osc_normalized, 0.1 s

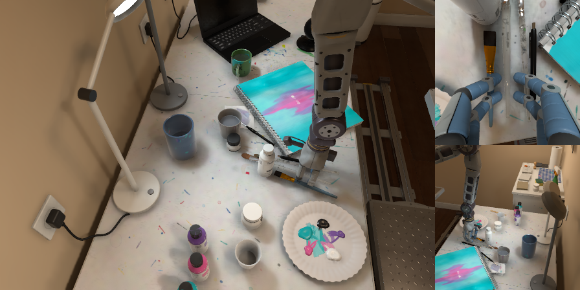R 566 10 19, 1 0 -100, -23 -97 0, 19, tips 18 -17 146, 18 18 147, -18 17 147, -18 -18 147. Base. Camera 724 528 833, 12 -58 -81, -99 -16 -3

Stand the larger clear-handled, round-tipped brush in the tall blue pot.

[0.001, 0.001, -0.016, 0.000, 0.000, 0.000, 0.70, 0.000, 0.000, 0.000, 0.000, 0.000, 0.000, 0.000, 0.000, 0.000, 0.000, 0.000, 0.000, 0.000, 0.000, 0.000]
